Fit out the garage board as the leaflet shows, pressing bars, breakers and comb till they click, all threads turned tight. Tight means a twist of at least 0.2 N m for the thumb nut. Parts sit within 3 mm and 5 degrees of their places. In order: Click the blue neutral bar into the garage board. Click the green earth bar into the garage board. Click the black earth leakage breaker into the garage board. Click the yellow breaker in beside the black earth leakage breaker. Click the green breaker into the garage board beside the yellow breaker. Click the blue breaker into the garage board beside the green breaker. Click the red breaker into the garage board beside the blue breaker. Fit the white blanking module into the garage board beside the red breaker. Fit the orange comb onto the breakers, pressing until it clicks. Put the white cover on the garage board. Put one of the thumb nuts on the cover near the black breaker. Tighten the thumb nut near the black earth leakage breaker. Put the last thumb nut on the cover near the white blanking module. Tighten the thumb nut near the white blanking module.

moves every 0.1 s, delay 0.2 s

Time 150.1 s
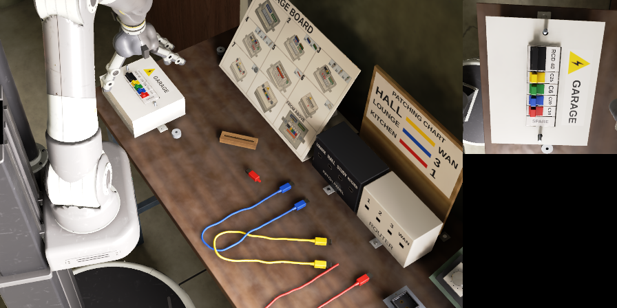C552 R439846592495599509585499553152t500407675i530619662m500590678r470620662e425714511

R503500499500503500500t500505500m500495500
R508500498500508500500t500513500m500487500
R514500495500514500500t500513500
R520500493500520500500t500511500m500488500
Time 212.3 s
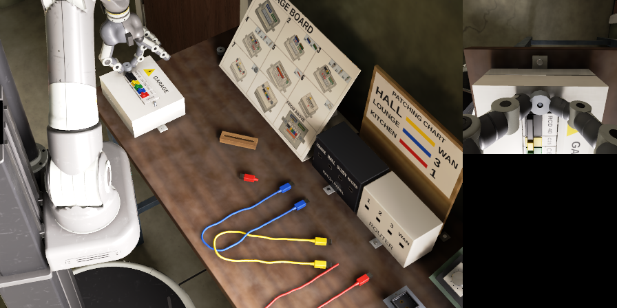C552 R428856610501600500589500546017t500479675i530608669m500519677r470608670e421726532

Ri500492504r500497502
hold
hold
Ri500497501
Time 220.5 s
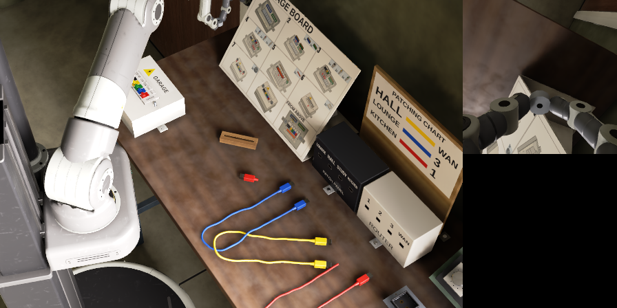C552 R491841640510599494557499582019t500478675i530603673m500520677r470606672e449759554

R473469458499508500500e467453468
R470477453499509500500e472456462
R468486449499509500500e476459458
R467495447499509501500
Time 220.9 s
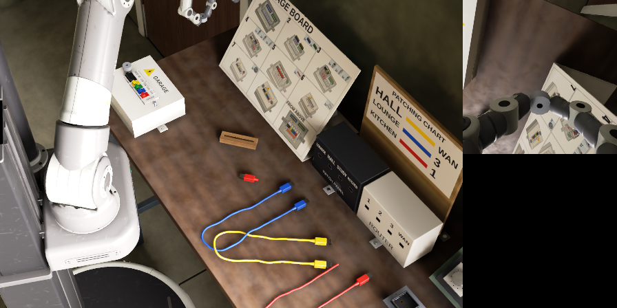C552 R480824623510599493566499575019t500478675i530603673m500520677r470606672e437737541

R466502448499509501500
R467509449499509500500
R467519449499510500500
R467533449498510501500
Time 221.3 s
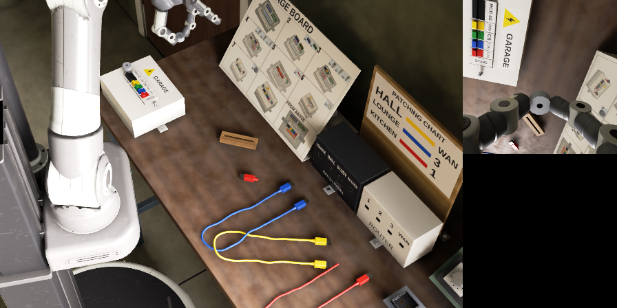C552 R465823600508599492575499566019t500478675i530603673m500520677r470606672e428720522

R471543456498508501500
R479547467499505500500
R487542479500503500500
R495529491500502501500
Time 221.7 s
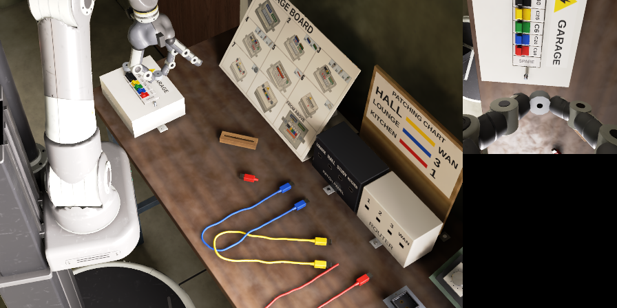C552 R453836582507599490583499556019t500478675i530603673m500520677r470606672e424713509

R499516498
R500506500500500500500
hold
hold
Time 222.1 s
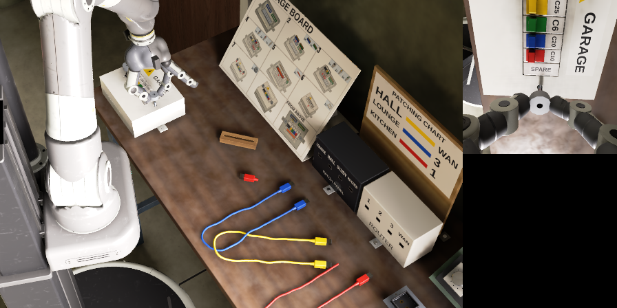C552 R450850576506599490585500553019t500478675i530603673m500520677r470606672e423715513

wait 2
R500501500
R501504500
R501505500
R500505500
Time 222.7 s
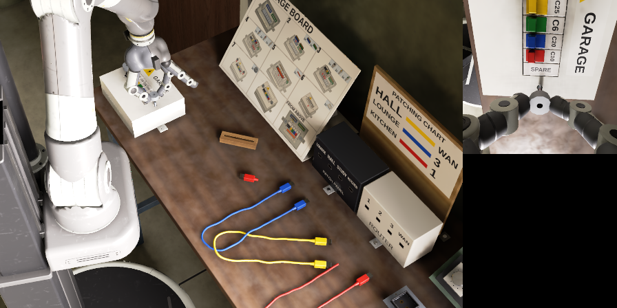C552 R450850576507599490585500553019t500478675i530603673m500520677r470606672e423715513

R500505500
R500505500
R500505500
R500505500
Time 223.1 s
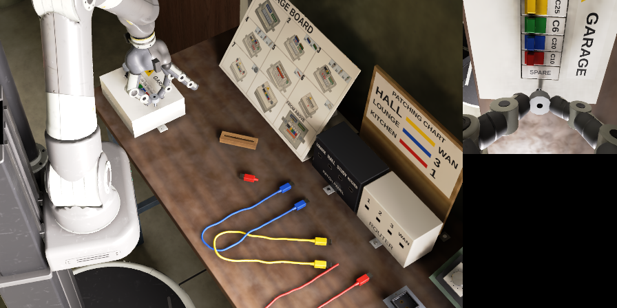C552 R450852576507599490585500553019t500478675i530603673m500520677r470606672e423716515

R500505500
R500505500
R500503500
hold
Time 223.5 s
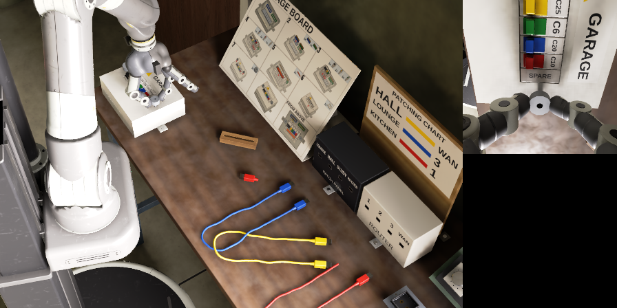C552 R450855576507599490585500553019t500478675i530603673m500520677r470606672e424717516

hold
Rt500506498i500505497m500489496r500502499
Rt500502500i500502499m500496499r500501500
R500499501t500499500i500501500m500501500
R500497500501500501500t500498500m500502500
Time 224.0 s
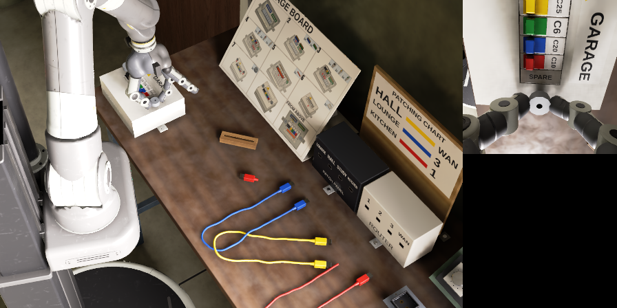C552 R450855576507599490585500553019t500478675i530603673m500519677r470606672e424717517

R501491499506500504500t500497500m500503500r500499500
R501486497510500506500t500496500i500498501m500504500
R501489497507500505500i500504498m500504500r500505497
R500496499i500513491m500504500r500512492
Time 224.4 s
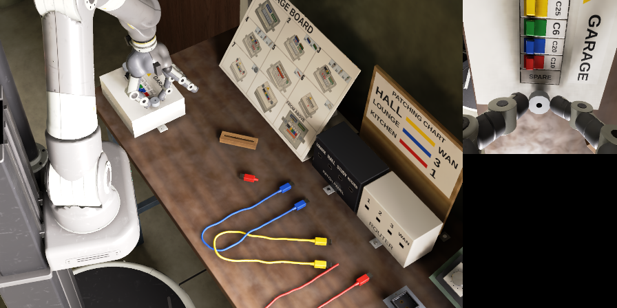C552 R450854576504600494585500553023t500475676i530604673m500522678r470605672e425715514

Rt500498500r500519486
Ri500511492r500513491
Ri500510492
Ri500509493r500505496
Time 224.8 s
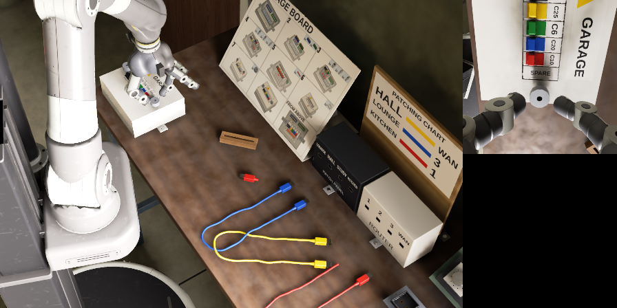C552 R450851576500600500584500554031t500472676i530613667m500526678r470611669e426713509

R500500500500489500500t500505500i500507494m500496500r500508493
R500500500500468500500
R501500500500454500500t500505500i500502498e503500499
R501500500500450500500t500505500m500496500
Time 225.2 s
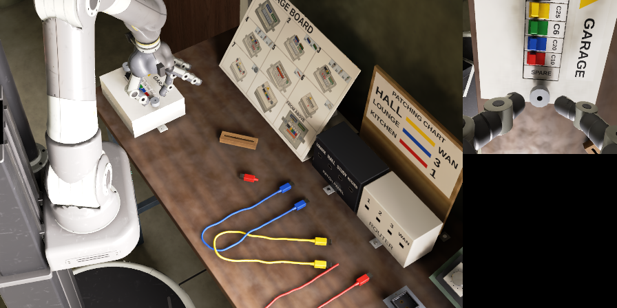C552 R450851576500600500580500559031t500472676i530623659m500526678r470619662e426713508

R499500500500450500500t500505500m500496500
R500500499500451500500t500505500m500496500
R501500499500451500500t500505500m500496500
R500500500500450500500t500505500m500496500
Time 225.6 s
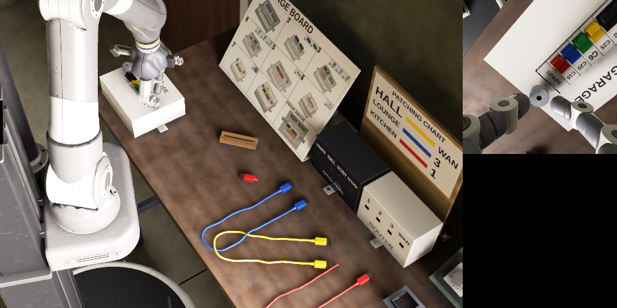C552 R450851576500600500528500596022t500477676i530623659m500522678r470624657e429713508

R500500500500450500500t500505500m500496500
R500500500500450500500t500505500m500496500
R500500500500451500500t500505500m500496500
R500500500500451500500t500505500m500496500
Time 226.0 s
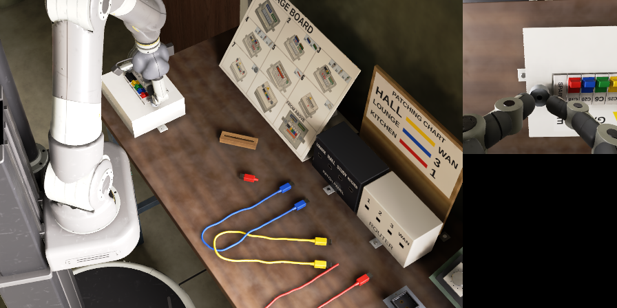C552 R450851576500600500445500583010t500483676i530622659m500517678r470624657e432713507

R500500500500450500500t500505500m500496500e504500500
R500500499500450500500t500504500m500496500
R500500500500451500500m500496500
R501501500500450500500m500495500
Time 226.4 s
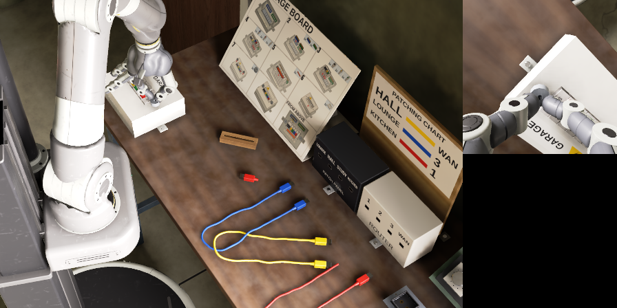C552 R450851576500600500402500521001t500488676i530622659m500512678r470624657e435713506

R500501500500451500500t500508497i500502498m500489495r500499501
R500504500500466500500t500511495i500494505m500485493r500493506
R500510500t500505498i500489509m500494497
R500511499500513500500t500514494i500493506m500481492r500493506
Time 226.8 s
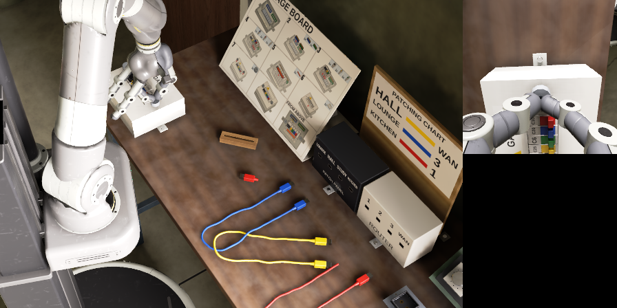C552 R450851576500600500415500447000t500490676i530622659m500509678r470624657e438713505

R500510499499537500500t500529483i500498502m500460475r500492506
R500510500499549500500t500541471i500499500m500445455r500492506
R500510499500553500500i500498502r500493505
R499509498500553501500i500497502r500492505e491502508
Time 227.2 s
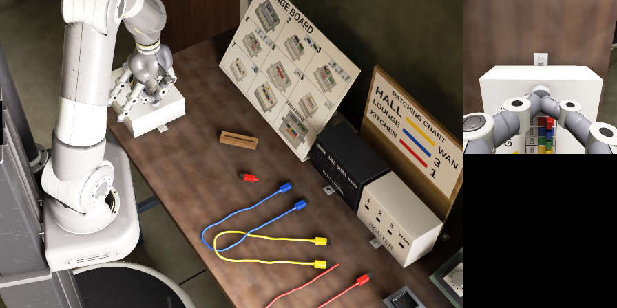C552 R450852576500600500409500459000t500491676i530613667m500508676r470617664e438714506

R498509499499552501500i500499501e490502508
R498509499499552500500i500498501r500494504
R498509499500552500500r500494504
R498509500500553501500r500494503
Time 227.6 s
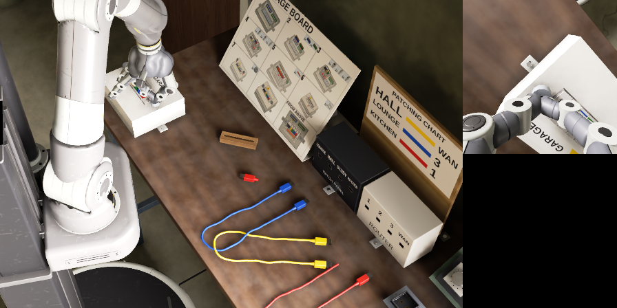C552 R451852576500600501404500527000t500492675i530610669m500507675r470608670e434714508

R498509500500552501500r500498501
R498509501500552501500r500499500
R498509501500552501500r500498501
R498509502500552500500
